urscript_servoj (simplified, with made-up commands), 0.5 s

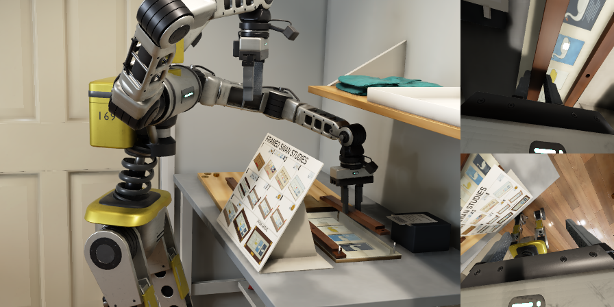R joints 147 43 -106 113 -44 97 -113, 304 -157 434, 0 0 -100, 0 -100 0, 110. L joints 75 40 -88 77 -102 77 -24, 529 239 76, 6 1 -100, -89 -46 -5, 27. Torso joints 449. Base. Camera 556 -1630 600, -20 96 -20, 98 20 3
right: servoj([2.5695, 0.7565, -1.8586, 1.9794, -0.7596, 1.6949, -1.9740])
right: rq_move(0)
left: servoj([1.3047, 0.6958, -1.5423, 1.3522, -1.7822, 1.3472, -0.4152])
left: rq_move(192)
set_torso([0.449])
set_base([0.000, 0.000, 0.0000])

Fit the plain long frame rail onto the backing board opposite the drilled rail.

right: servoj([2.5684, 0.7578, -1.8593, 1.9834, -0.7607, 1.6917, -1.9728])
left: servoj([1.3060, 0.5328, -1.5081, 1.0224, -1.7258, 1.3860, -0.6242])
left: rq_move(213)
set_torso([0.451])
set_base([0.000, 0.000, -0.0002])
